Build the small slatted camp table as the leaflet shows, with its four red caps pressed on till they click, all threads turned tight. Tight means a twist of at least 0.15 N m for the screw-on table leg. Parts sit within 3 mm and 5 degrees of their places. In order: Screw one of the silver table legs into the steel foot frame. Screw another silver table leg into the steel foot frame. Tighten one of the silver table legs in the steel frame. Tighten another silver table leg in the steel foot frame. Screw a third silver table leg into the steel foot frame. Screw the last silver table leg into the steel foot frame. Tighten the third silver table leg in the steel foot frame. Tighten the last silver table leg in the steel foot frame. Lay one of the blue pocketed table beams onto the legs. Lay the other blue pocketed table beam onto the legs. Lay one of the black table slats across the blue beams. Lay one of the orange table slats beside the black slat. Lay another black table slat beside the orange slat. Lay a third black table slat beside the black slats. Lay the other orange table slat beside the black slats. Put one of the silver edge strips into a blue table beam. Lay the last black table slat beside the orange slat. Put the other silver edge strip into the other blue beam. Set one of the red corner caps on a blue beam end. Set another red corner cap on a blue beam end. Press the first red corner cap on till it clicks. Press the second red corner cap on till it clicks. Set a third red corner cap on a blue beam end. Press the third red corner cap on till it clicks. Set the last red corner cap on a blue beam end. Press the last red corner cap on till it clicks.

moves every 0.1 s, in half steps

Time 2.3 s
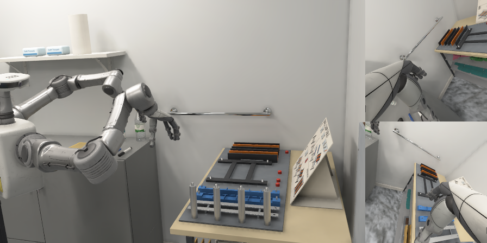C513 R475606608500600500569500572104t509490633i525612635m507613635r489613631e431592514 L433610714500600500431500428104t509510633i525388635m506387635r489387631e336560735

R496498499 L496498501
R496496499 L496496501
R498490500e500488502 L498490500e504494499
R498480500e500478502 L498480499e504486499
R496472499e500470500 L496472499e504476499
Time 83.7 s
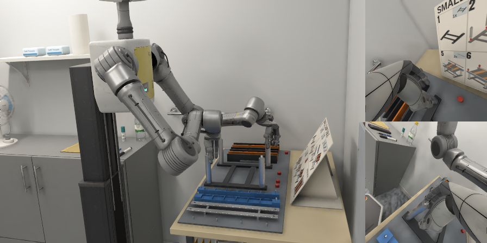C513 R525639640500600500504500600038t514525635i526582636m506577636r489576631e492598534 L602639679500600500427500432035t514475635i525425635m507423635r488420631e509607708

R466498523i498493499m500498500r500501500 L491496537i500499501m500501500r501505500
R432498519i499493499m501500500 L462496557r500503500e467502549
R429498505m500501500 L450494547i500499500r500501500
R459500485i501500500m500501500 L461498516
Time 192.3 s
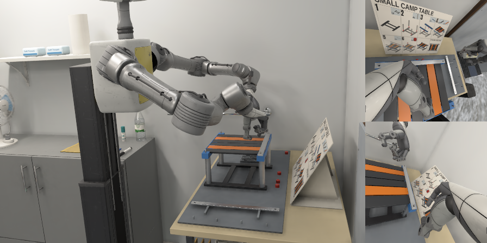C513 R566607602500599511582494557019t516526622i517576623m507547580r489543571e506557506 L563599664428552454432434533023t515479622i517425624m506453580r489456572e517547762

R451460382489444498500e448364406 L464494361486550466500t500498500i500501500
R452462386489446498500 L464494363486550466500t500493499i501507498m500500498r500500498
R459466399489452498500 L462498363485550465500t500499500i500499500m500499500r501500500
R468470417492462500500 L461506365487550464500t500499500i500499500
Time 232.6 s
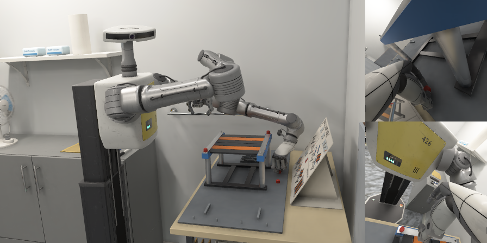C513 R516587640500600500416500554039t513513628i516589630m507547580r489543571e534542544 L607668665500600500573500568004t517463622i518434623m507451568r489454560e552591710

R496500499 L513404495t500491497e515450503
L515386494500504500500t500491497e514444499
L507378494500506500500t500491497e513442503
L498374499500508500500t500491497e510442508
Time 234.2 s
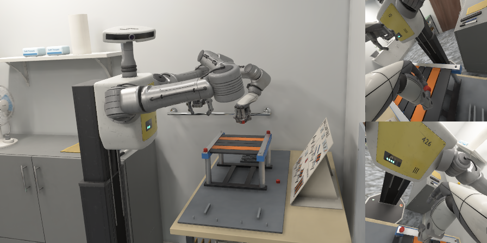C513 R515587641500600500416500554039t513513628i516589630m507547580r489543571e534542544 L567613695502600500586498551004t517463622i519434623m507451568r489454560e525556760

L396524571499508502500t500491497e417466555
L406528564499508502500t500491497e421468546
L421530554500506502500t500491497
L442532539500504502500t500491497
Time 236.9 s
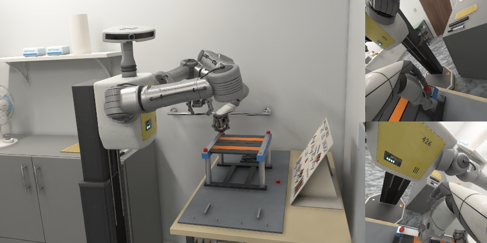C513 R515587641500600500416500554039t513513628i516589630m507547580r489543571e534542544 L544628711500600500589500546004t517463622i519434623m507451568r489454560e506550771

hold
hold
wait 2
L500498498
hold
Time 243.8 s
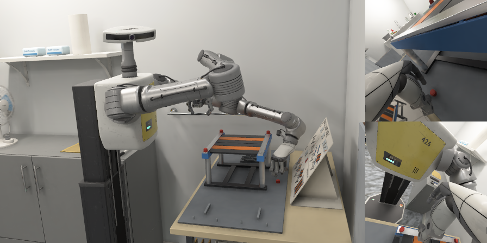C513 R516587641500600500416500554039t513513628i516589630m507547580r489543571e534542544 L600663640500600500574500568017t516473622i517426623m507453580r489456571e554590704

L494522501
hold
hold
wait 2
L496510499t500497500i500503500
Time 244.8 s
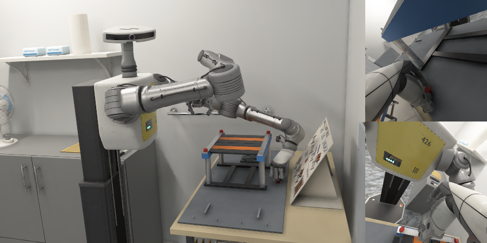C513 R516587641500600500416500554039t513513628i516589630m507547580r489543571e534542544 L600671641500600500573500568009t517468622i518431623m507453580r489456571e553594702

Li500504500
Lt501495500i500505500
Lt500498499i500502499
Lt500495498i501505497m500500498r500500498
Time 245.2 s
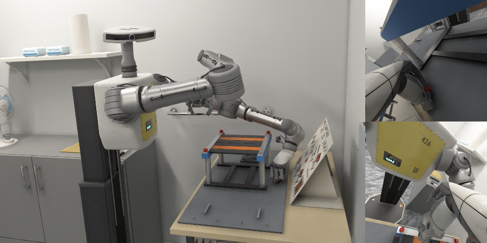C513 R515587641500600500416500554039t513513628i516589630m507547580r489543571e534542544 L600671641500600500573500568005t517464622i518434624m507453580r489456571e553594702

Lt501491496i502509495m500500496r500500497
Lt501491497r500500497
Lt500491498m500500497r500500497
L496494499t500491498m500500497r500500497
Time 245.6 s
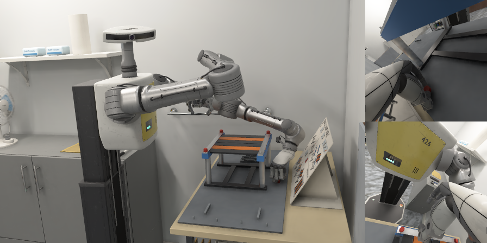C513 R516587641500600500416500554039t513513628i516589630m507547580r489543571e534542544 L600671641500600500573500568004t517463621i519435623m507453576r489456568e553594702

L498474499t500492498m500500497r500500497
L501448498t500492497m500500497r500500497e509474502
L508420490t500492497m500500497r500499497e514456499
L510402481t500492497m500500497r500499497e518448491
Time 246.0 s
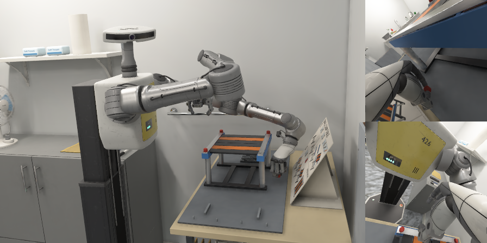C513 R516587641500600500416500554039t513513628i516589630m507547580r489543571e534542544 L600664641500600500573500568004t517463622i519435623m507453572r489456564e554589704

L501392469t500492498m500500497r500499497
L488388458t500492498m500499497r500499498
L482386451500502500500t500492498
L478386452t500492497m500499499r500499499e514446482
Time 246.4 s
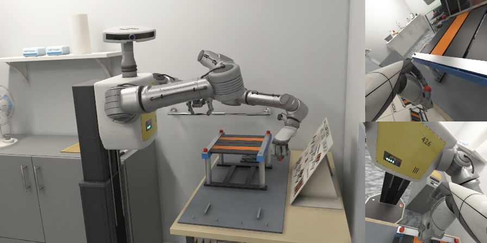C513 R516587641500600500416500554039t513513628i516589630m507547580r489543571e534542544 L600639633501600500574499568004t517463622i519435623m507452568r489454561e557578704

L472388451t500492497e512446483
L463396451t500492497e509452486
L439426453t500492498e504470499
L416460459499502502500t500492498e499486513
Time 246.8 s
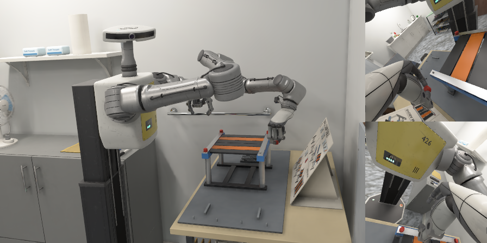C513 R515587640500600500416500554039t513513628i516589630m507547580r489543571e534542544 L592619622501600501574499567004t517463622i519435623m507452568r489454560e559568704

L411496472t500492498
L424520484t500492497
L451534491t500491497i501508497
L472532496t500491497
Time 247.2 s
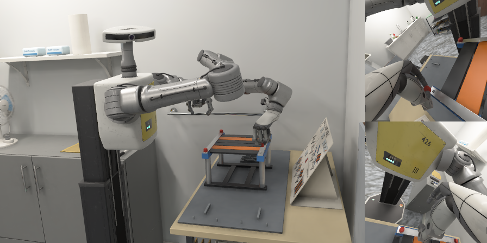C513 R515587641500600500416500554039t513513628i516589630m507547580r489543571e534542544 L577621618500600500575500567004t517463622i519435623m507452568r489454560e557570708

L489520498t500492498
L496508499500500500500t500492498
Lt500492497
L496498499t500492497
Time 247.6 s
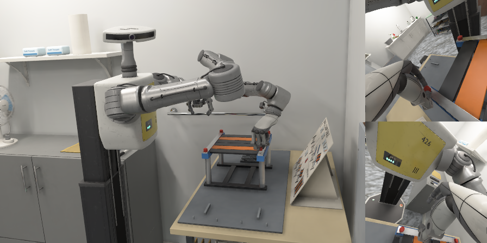C513 R516587640500600500416500554039t513513628i516589630m507547580r489543571e534542544 L576624618500600500575500567004t517463622i518434623m507452568r489454560e557572709

Lt500492497
L498498499t500492498
Lt500492498
Lt500492498
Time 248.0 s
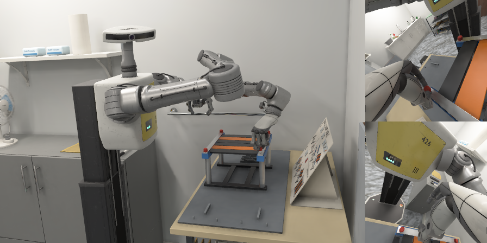C513 R515587640500600500416500554039t513513628i516589630m507547580r489543571e534542544 L576624618500600500575500567004t517463622i518434623m507452568r489454560e557572709

Lt500492497
Lt500492497
Lt500492497
L500502498t500492497
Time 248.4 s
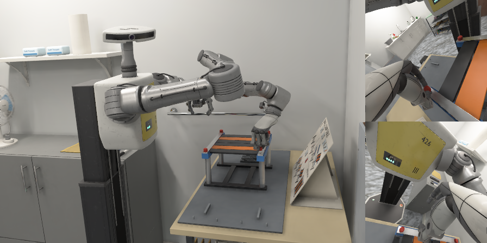C513 R515587640500600500416500554039t513513628i516589630m507547580r489543571e534542544 L576624618500600500575500567004t517463622i518434623m507452568r489454560e557572709

L501504498t500492498
L501504498t500492498
L500504500t500492498
L498506500t500492497
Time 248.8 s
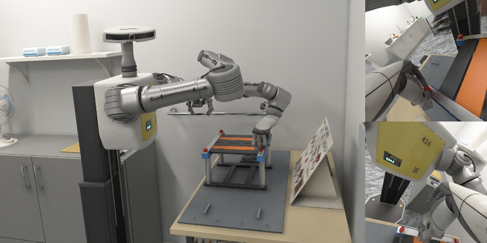C513 R516587640500600500416500554039t513513628i516589630m507547580r489543571e534542544 L577625618500600500575500567004t517463622i518434623m507452568r489454560e557573708

L498506499t500492497
L498508499t500492497
L498510499t500492498
Lt500492498
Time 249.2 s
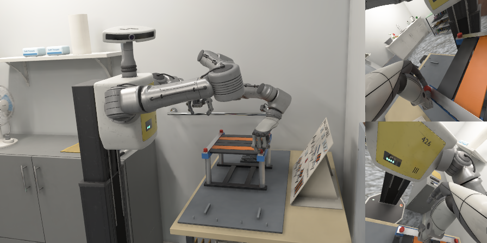C513 R515587640500600500416500554039t513513628i516589630m507547580r489543571e534542544 L577627618500600500575500567004t517463621i518434623m507452568r489454560e557574708

Lt500492498
Lt500492497
Lt500492497
Lt500494498i501507497
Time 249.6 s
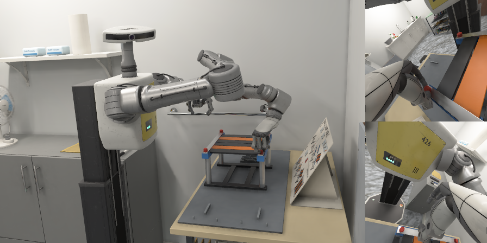C513 R515587640500600500416500554039t513513628i516589630m507547580r489543571e534542544 L577628618500600500575500567004t517463622i518434623m507452568r489454560e557574708

Lt500498499i500502499
Lt500501500i500499500
hold
Lt500501500i500499500
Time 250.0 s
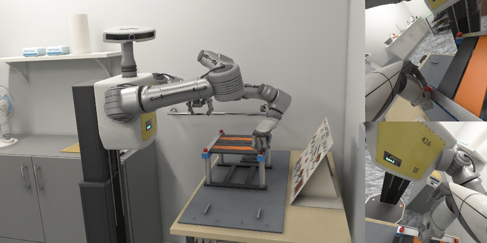C513 R515587640500600500416500554039t513513628i516589630m507547580r489543571e534542544 L577627618500600500575500567006t517465622i518433623m507452568r489454560e557574708

Lt500501500
Lt500503500i500497500
Lt499507500i499493499m500501504r500501503
Li499494500m500501507r500502506
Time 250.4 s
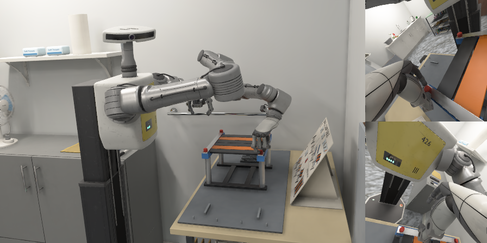C513 R515587640500600500416500554039t513513628i516589630m507547580r489543571e534542544 L577627618500600500575500567011t517468622i518430623m507452569r489454561e557574708

Lm500502508r500503507
Lm500500507r500502507
Lm500500505r500500505
hold
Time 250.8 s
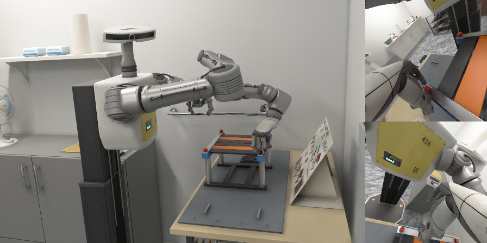C513 R515587640500600500416500554039t513513628i516589630m507547580r489543571e534542544 L577627618500600500575500567016t516472622i517426623m507453578r489457569e557574708

L496494499r500500502
L496488499
L498478500m499500501
L496474499
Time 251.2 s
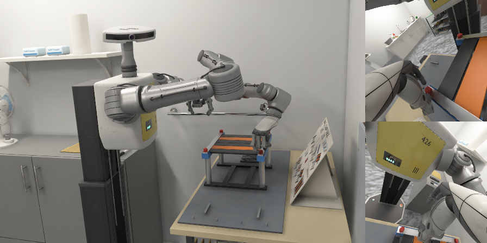C513 R515587640500600500416500554039t513513628i516589630m507547580r489543571e534542544 L577626618500600500575500567017t516472622i517426623m507453579r489457571e557573708

L487480489
L477492481
L479500480
L484504485
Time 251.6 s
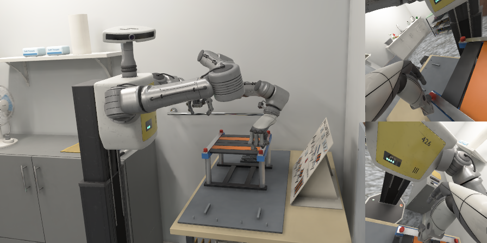C513 R515587640500600500416500554039t513513628i516589630m507547580r489543571e534542544 L574623615500600500575500567017t516472622i517426623m506453580r489457571e557572707

L490508492e501504494
L495512497e500502498
L498514500
L498518500
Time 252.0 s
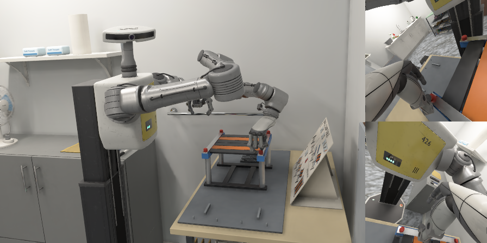C513 R515587641500600500416500554039t513513628i516589630m507547580r489543571e534542544 L573625614500600500575500567016t516471621i517426623m506453580r489457571e557572707

L498524500t500501502
L496530501
L496530501t499502504
Lt499503504
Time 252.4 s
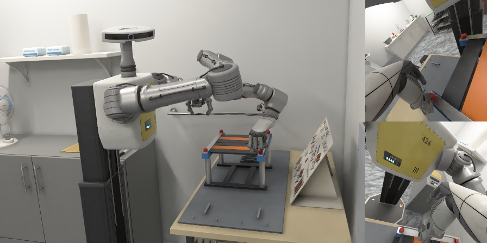C513 R515587641500600500416500554039t513513628i516589630m507547580r489543571e534542544 L573626615502600500574499567015t517470619i517426623m506453580r489457571e557573707

Lt499503505
Lt499504505
Lt499505506
hold
L496526499t498509506i500497500
L496512499t497514507i499494500
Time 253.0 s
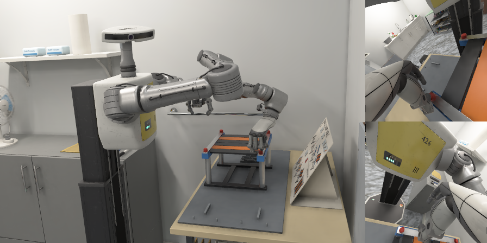C513 R515587641500600500416500554039t513513628i516589630m507547580r489543571e534542544 L573626615502600501574498567014t517470619i517426623m506453580r489457571e558573706

L496498499t496520507i499491501
L496484501t495526509i499490505
L500472502t495528507i500491506
L500460502t497515502i500495504
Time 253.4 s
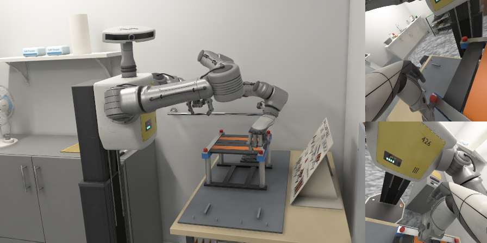C513 R516587640500600500416500554039t513513628i516589630m507547580r489543571e534542544 L573623614500600501575499567045t512494629i516413628m506453580r489457571e558572707

L496446501t500498500
L494430499t502491499e503464497
L496416499t502491499e505452495
L497406497e506448492
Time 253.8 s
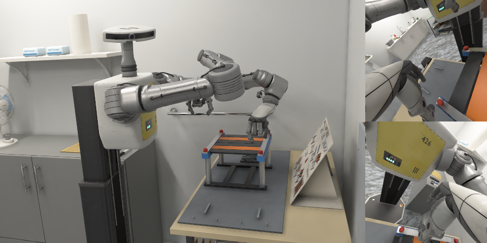C513 R515587641500600500416500554039t513513628i516589630m507547580r489543571e534542544 L573609615500600500575500567041t513490628i516411629m506453580r489457571e558564707

L498404499e503452489
L498412499t500499500e502456489
L496430499e500464492
L498448499
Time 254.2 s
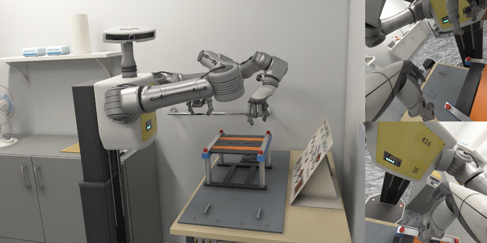C513 R515587640500600500416500554039t513513628i516589630m507547580r489543571e534542544 L573592615500600500574500567039t513487628i516411629m506453580r489457571e558554706

L498462499
L498484499
hold
L498498499
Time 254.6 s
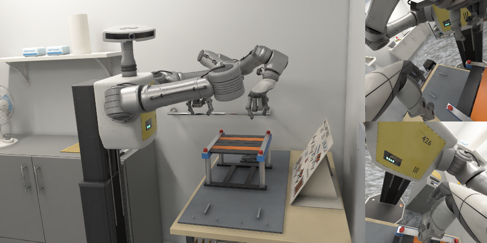C513 R515587640500600500416500554039t513513628i516589630m507547580r489543571e534542544 L573587615500600500575500567039t513487628i516411629m506453580r489457571e558552706

hold
hold
hold
L496500499
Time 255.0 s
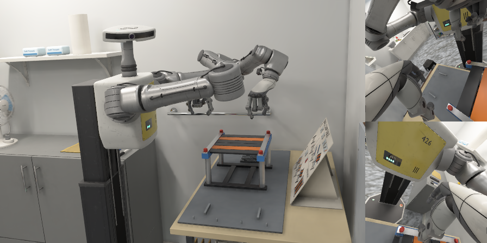C513 R515587640500600500416500554039t513513628i516589630m507547580r489543571e534541544 L573587615500600500575500567039t513487628i516411629m506453580r489457571e558552706

hold
hold
hold
hold
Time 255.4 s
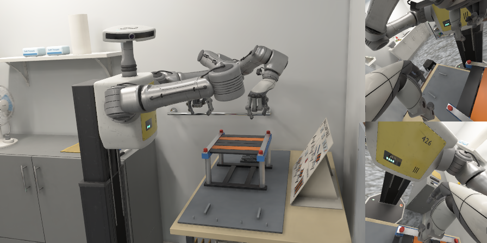C513 R515587640500600500416500554039t513513628i516589630m507547580r489543571e534541544 L573587615500600500575500567039t513487628i516411629m506453580r489457571e558552706

done
